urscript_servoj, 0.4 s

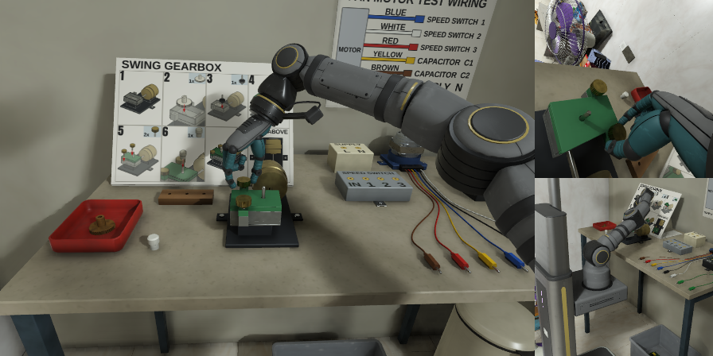R joints 0 62 74 47 -24 86 -71, 465 320 940, 0 0 -100, -48 88 0, 17, tips 13 19 105, 13 60 105, 5 36 62. Torso joints 428. Base. Camera -33 319 1179, 90 -8 -42, -7 -100 4
servoj([-0.0020, 1.0776, 1.2992, 0.8289, -0.4181, 1.5055, -1.2390])
rq_move(203)
set_thumb([0.013, 0.019, 0.105])
set_index([0.013, 0.060, 0.105])
set_middle([0.005, 0.036, 0.062])
set_torso([0.428])
set_base([0.000, 0.000, 0.0000])

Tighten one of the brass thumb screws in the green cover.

servoj([0.0000, 1.0765, 1.2998, 0.8310, -0.4173, 1.5058, -1.2374])
rq_move(219)
set_thumb([0.013, 0.020, 0.105])
set_index([0.013, 0.052, 0.105])
